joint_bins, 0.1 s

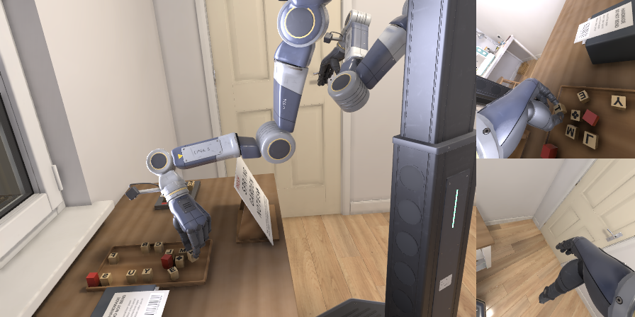R joints -66 50 71 128 -37 -97 -36, 422 -165 335, 0 0 -100, 100 0 0, 96, tips 15 -12 123, 21 106 124, 4 106 125, -13 107 122, -28 104 102. L joints 43 20 29 65 -41 -103 121, 139 537 48, 0 0 -100, 98 21 0, 6, tips 15 -31 124, 15 -62 125, 6 -43 70, -10 -40 62, -21 -40 56. Torso joints 688. Base. Camera -587 724 550, 85 -40 -34, -46 -88 -10

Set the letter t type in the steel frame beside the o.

128 128 127 128 127 128 128 255 128 128 128 128 128 128 128 128 128 128 128 128 128 128 128 137 136 126 122 133 117 146 0 128 128 128 128 128 128 128 128 127 128 128 127 128 128 127 127 128 128 128
